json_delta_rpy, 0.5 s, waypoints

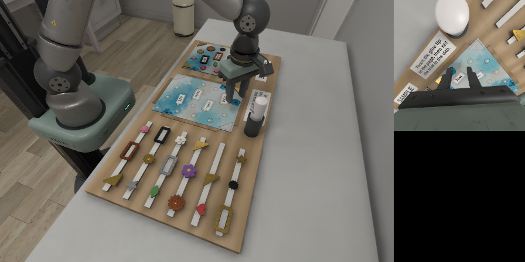R 543 137 82, 1 0 -100, -64 -77 -1, 36. Camera 592 -349 503, -21 59 -78, 94 34 1

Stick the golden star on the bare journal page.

{"arm": {"position": {"x": 59.2, "y": -164.8, "z": -14.6}, "rotation": {"roll": -0.3, "pitch": 0.1, "yaw": 9.4}}}
